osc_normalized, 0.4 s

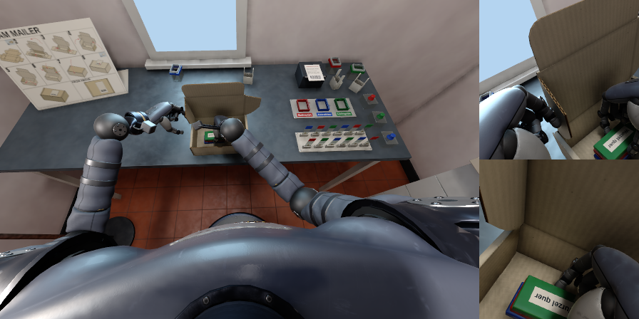R 521 50 796, 4 31 -95, 100 -6 2, 25, tips 16 18 124, 16 72 125, 6 45 63, -11 43 56, -22 41 51. L 509 155 902, 10 -43 -90, -90 34 -26, 28, tips 15 -18 124, 14 -79 125, 6 -43 74, -10 -40 66, -21 -39 59. Base. Camera 109 -7 1397, 42 -5 -90, -12 -99 0

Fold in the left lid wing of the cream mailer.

[0.000, 0.000, 0.000, 0.000, 0.000, 0.000, 0.78, 0.000, 0.000, 0.000, 0.000, 0.000, 0.000, 0.000, 0.000, 0.000, 0.000, 0.000, 0.000, 0.000, 0.000, 0.000, 0.080, -0.157, 0.046, 0.000, 0.000, 0.000, 0.45, 0.000, 0.000, 0.000, 0.001, 0.013, 0.000, 0.000, 0.000, 0.000, 0.000, 0.000, 0.000, 0.000, 0.000, 0.000, 0.000, 0.000, 0.000]
